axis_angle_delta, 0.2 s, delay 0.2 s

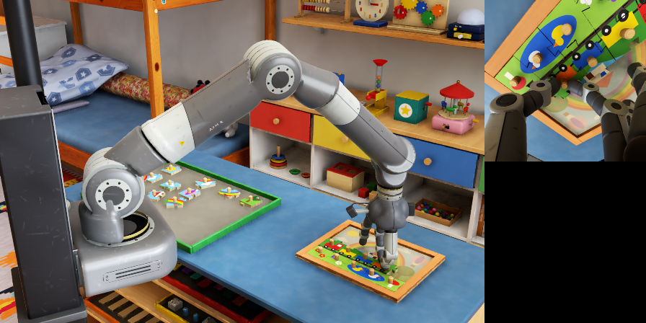R 698 -57 38, 0 0 -100, 37 93 0, 10, tips 0 -19 175, 30 95 176, 0 14 178, -30 103 173. Base. Camera -130 -1078 845, 37 84 -39, 91 -40 -2

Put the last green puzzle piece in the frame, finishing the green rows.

position: -0.1 0.2 1.4; gripper: 2.9; thumb: 0.0 -0.7 0.0; index: 0.0 1.9 -1.1; middle: 0.0 1.2 0.0; ring: 0.0 1.1 -0.8
base: 0.0 0.0 0.0
